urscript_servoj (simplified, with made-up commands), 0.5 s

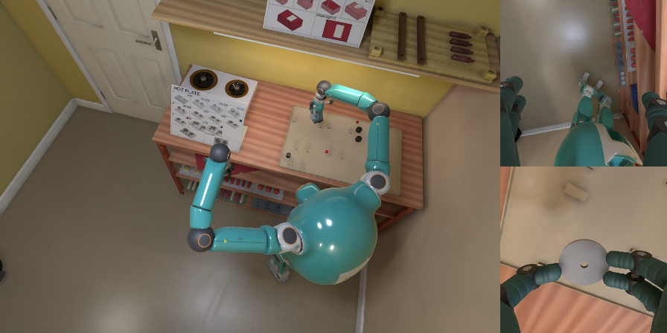R joints 108 65 -111 71 -62 75 37, 550 -354 989, -2 0 -100, -96 29 2, 42, tips 0 -31 130, 12 29 131, -12 27 131. L joints 111 91 -70 109 -61 108 -14, 360 319 1193, 0 0 -100, 47 -88 0, 126, tips 0 75 145, 12 -74 147, -12 -74 147. Torso joints 482. Base. Camera -122 515 2313, 38 -26 -89, -51 -86 3
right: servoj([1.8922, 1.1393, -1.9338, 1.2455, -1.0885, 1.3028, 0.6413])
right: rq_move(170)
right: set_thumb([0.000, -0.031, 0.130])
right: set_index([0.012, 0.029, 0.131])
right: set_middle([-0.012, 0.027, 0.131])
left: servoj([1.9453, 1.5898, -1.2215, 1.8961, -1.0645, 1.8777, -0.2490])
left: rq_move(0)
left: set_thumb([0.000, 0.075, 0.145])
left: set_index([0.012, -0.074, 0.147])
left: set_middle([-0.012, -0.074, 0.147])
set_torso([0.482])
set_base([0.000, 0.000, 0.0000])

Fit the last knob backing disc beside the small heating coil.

right: servoj([1.8666, 0.8944, -1.8845, 1.0002, -1.0535, 1.3518, 0.6788])
right: rq_move(200)
right: set_thumb([0.000, -0.024, 0.128])
right: set_index([0.012, 0.023, 0.129])
right: set_middle([-0.012, 0.022, 0.129])
left: servoj([1.9439, 1.5894, -1.2222, 1.8965, -1.0641, 1.8769, -0.2489])
